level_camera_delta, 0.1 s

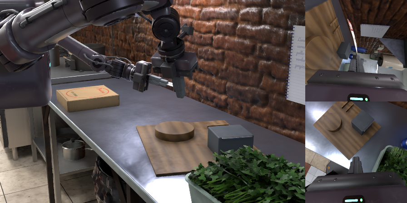R 75 254 989, 21 91 35, 86 0 -52, 0. L 43 318 1383, 88 19 -43, 17 -98 -8, 0. Base. Camera 519, 0 27 96, 100 1 0

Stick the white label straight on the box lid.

R500500501500500500501 L500501501500500500499 B486550506
